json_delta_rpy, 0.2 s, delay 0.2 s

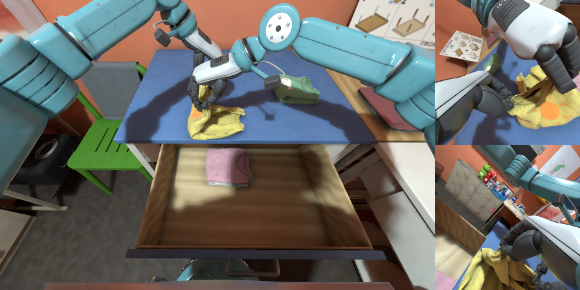R 542 36 902, 1 24 -97, 3 97 24, 0, tips 15 46 122, 23 55 125, 5 57 125. L 652 33 899, 3 14 -99, -18 98 13, 0, tips 14 -45 122, 22 -55 125, 3 -53 124. Base. Head 0 55. Camera 219 -1 1180, 57 0 -82, 0 -100 0

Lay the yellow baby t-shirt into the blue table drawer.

{"right": {"position": {"x": 0.3, "y": 0.0, "z": -0.9}, "rotation": {"roll": 0.3, "pitch": -0.1, "yaw": 0.4}}}
